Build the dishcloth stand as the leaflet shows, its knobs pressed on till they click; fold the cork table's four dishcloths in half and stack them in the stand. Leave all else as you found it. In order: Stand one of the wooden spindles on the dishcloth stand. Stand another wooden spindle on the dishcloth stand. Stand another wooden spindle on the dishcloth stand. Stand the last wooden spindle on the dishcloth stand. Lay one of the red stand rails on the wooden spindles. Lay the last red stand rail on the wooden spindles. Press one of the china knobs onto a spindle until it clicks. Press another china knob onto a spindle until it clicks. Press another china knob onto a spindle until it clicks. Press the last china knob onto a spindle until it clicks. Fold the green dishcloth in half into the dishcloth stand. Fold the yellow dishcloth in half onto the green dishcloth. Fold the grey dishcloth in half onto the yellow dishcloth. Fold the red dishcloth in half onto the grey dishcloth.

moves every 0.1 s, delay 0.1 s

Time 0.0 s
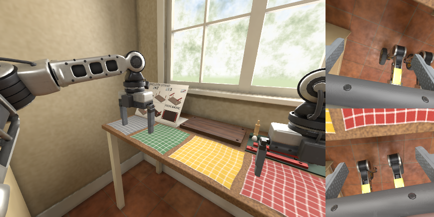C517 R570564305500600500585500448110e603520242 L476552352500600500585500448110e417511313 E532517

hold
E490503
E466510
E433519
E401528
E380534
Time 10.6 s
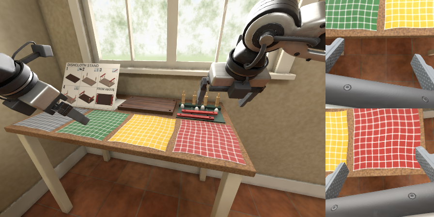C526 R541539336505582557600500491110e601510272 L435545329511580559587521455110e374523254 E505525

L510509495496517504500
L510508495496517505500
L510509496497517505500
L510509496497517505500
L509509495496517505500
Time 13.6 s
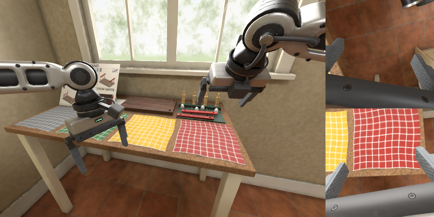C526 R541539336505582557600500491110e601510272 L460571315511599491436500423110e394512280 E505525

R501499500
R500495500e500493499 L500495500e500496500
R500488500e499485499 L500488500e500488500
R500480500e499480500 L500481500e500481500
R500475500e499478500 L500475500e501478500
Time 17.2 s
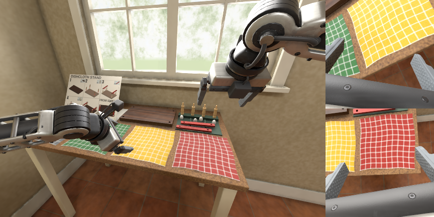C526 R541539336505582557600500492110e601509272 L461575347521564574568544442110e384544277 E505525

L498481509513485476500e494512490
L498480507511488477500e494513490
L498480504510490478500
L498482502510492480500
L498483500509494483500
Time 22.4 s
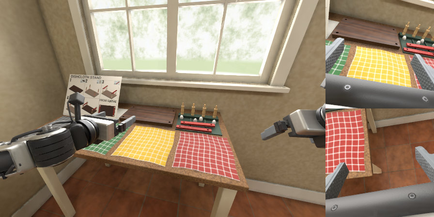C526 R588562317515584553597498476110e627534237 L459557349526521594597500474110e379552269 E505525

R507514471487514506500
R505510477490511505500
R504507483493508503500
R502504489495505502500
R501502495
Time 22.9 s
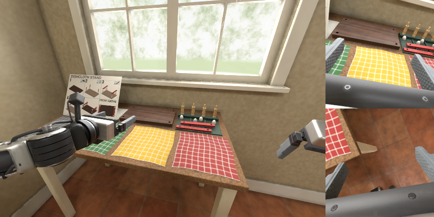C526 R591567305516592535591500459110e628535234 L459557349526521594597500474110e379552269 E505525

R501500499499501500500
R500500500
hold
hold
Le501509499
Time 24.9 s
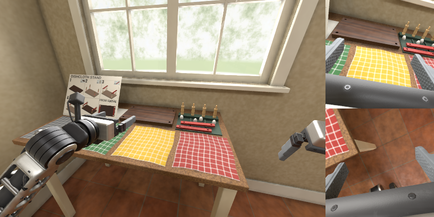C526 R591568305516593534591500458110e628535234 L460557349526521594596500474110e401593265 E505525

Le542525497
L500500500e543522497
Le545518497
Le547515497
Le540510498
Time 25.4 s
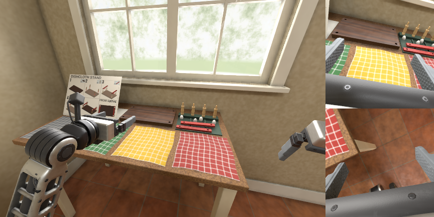C526 R591568305516593534591500458110e628535234 L460557349526521594596500474110e424606263 E505525

hold
hold
hold
hold
B500500501
B501500507
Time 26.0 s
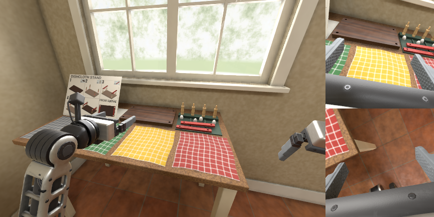C526 R591568305516593534591500458110e628535234 L460557349525521594597500474110e434608263 E505525

B503500518
B505500530
R499500501 L499501500 B507500542
R499500501 L499500500 B509500552
L499500500 B511501560
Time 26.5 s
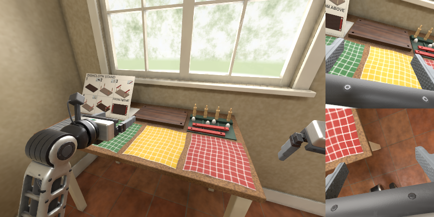C525 R591568305516593534591500458110e628535234 L459557349525521594597500474110e434608263 E505525

R500500501 L499500500 B512501566
R499500501 B512501571
L499500500500499500500 B512501575
B513501576
B513501574
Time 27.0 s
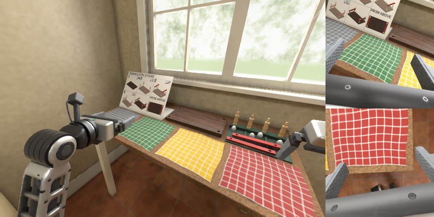C526 R591568306516593534591500458110e628535235 L459557349525521595597500475110e434608263 E505525

B512501571
B511501566
B510500559
L501500500 B508500551
R501500499 B507500541
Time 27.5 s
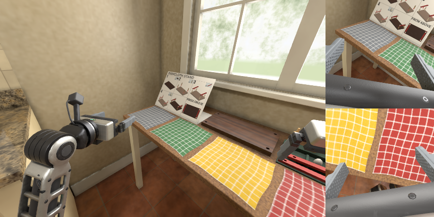C526 R591568306516593534591500458110e628535231 L459557349525521595597500475110e435608263 E505525

L501500500 B505500530
B503500518
B502500507
R501500499 L501499500500501500500 B507500500
B518500499
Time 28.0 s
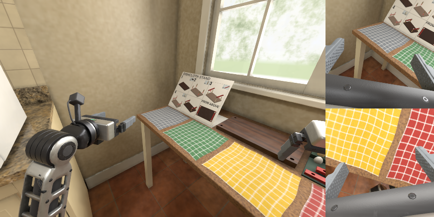C525 R591568305516593534591500458110e628535234 L460557349525521594597500474110e434608263 E505525

B531500500
B541500500
B550500500
B557500500
B561500500
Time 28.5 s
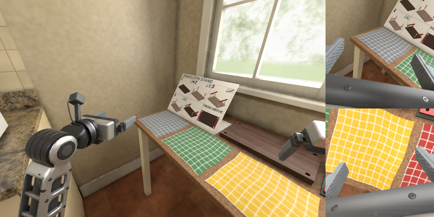C525 R591568305516593534591500458110e628535234 L460557349526521594596500474110e434608263 E505525

B563500500
B562500500
B559500500
B554500500
B547500500
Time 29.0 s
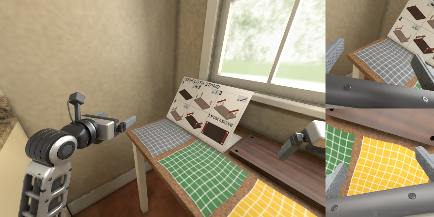C526 R591568305516593534591500458110e628535234 L460557349526521594596500474110e434608263 E505525

B538500500
B527500500
B515500500
B505500498
B503500489
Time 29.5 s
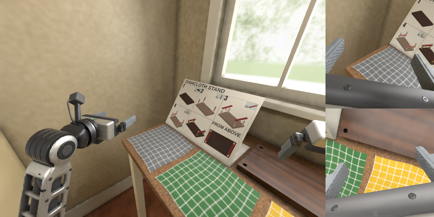C526 R591568305516593534591500458110e628535234 L460557349526521594596500474110e434608263 E505525

B506500475
L501501501 B510500460
R501500500 B513500447
R501500499 L501500500 B516499438
B517499432
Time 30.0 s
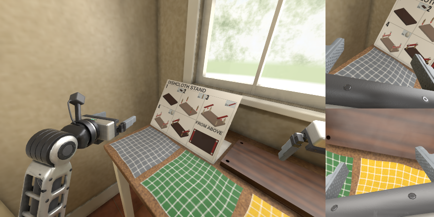C525 R591568305516593534591500458110e628535234 L460557349526521594596500474110e434608263 E505525

L501500501 B518499430
R500500499 B517499430
B516499434
B514499442
B512499452
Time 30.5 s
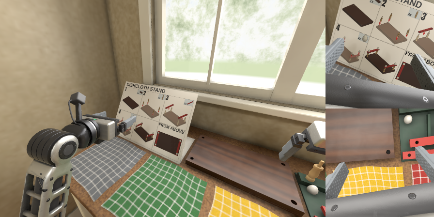C526 R591568305516593534591500458110e628535233 L460557349526521594597500474110e434608263 E505525

B509500464
R499500501 L499500499 B505500479
hold
L498500499
hold
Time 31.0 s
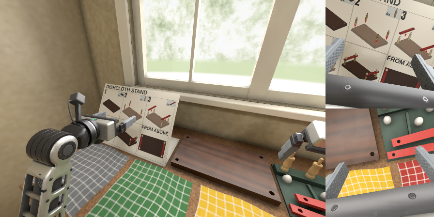C526 R591568305516593534591500458110e628535234 L460557349526521594596500474110e434608263 E505525

L500500500
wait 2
E499500
E487509
E463527
E435548
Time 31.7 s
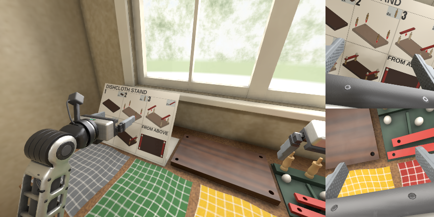C526 R590568306515593534591500459110e628535235 L458557349524521595597500475110e433608262 E504525

E419560
E424556
E449538
hold
hold
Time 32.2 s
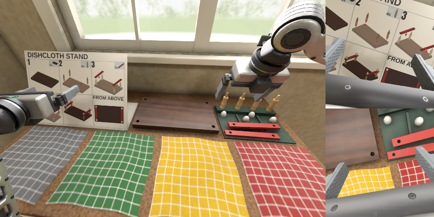C542 R554561335502593537600500495110e615528283 L416550327488521597599500512110e425601237 E483541

hold
hold
hold
hold
R502503504500500500495
R504506510501500500486
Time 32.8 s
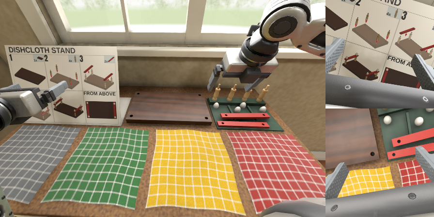C543 R552561337501593537600500497106e614528286 L414550325486521597599500514110e424601236 E482542

R506509515502500500500
R507511520502500500486
R509514525503501500500
R510516529504501500486
R511517531504500500500
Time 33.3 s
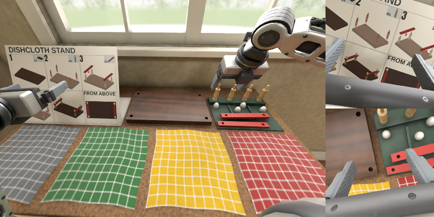C543 R557568349502591542600500496068e614530286 L414550325486521597599500514110e424601236 E482542

R510517530504500500491
R509515526503500500500
R508512522503500500495
R506509517
R504506511502500500500
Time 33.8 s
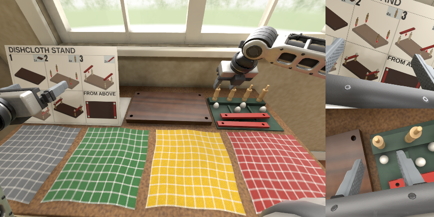C543 R561576363501589546600500496054e613531288 L414550325486521597599500514110e424601236 E482542

R502503506
hold
hold
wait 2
R500503501
R500506503501500500497
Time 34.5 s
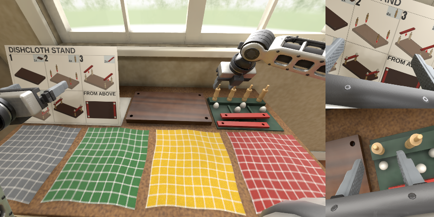C543 R562576364501588547600500496054e613532288 L414550325486521597599500514110e424601236 E482542

R500509505502500499500
R500511507503500499500
R499514509503500500500
R499516510504500500496
R500518511504500500500
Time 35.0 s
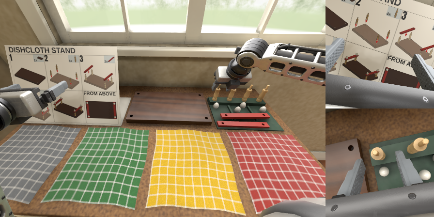C543 R562583368502586551600500496047e612533290 L414550325486521597599500514110e424601236 E482542

R500517511504500500500
R500515509503500500500
R499513507503500500497
R499509505
R500506504502500500500
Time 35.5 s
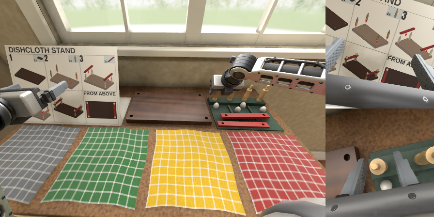C543 R561591373502583556600500496044e610535292 L414550325486521597599500514110e424601236 E482542

hold
hold
R500500500
hold
R500501500500500500488
R500502500
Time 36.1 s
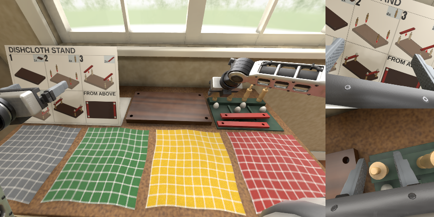C543 R561592374502582558600500496043e610535292 L414550325486521597599500514110e424601236 E482542

R500502500
R500502500
hold
hold
hold
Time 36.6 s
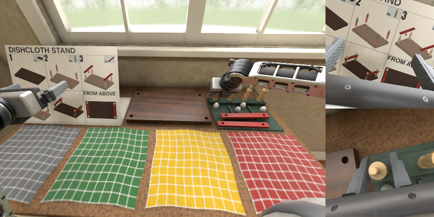C543 R561593374502582558600500496032e610536292 L414550325486521597599500514110e424601236 E482542

R500500500500500500468
hold
hold
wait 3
R500498500
R500497500e500496501
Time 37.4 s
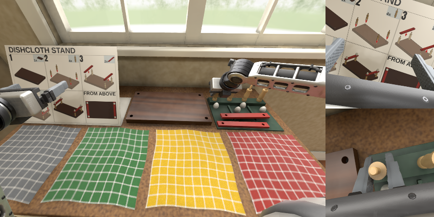C543 R561593374502582558600500496019e610536292 L414550325486521597599500514110e424601236 E482542

R500495500
R500493500
R500492499
R500491500
R500490500
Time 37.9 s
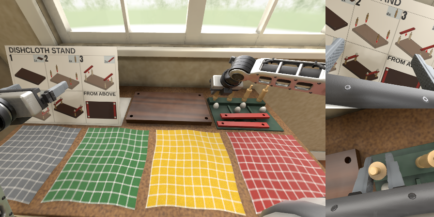C543 R561589374502582558600500496019e610534291 L414550325486521597599500514110e424601235 E482542

R500491500
R500492500
R500493501
R500495501
R500496500
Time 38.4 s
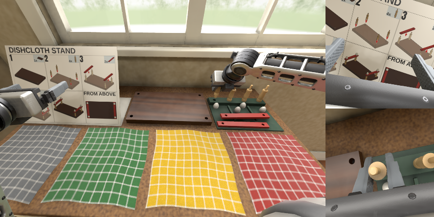C543 R561585374502582558600500496019e611533291 L414550325486521597599500514110e424601235 E482542

hold
hold
hold
R493499501500499500500
R486498502500498500500
